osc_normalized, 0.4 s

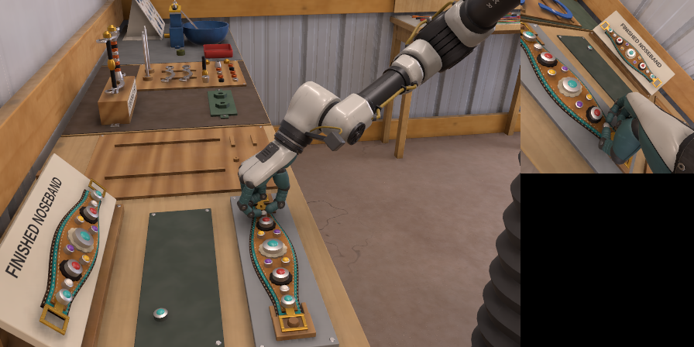R 355 -453 16, 3 0 -100, 99 -10 3, 3, tips 17 34 106, 19 58 108, 7 45 63, -10 43 56, -22 41 51. Base. Camera 749 207 498, -45 -77 -46, -86 51 0

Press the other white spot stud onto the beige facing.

[-0.002, 0.002, 0.001, 0.000, 0.000, 0.000, 0.77, -0.015, -0.175, 0.090, -0.027, 0.164, 0.101, 0.000, 0.000, 0.000, 0.000, 0.000, 0.000, 0.000, 0.000, 0.000, 0.000, 0.000, 0.000]
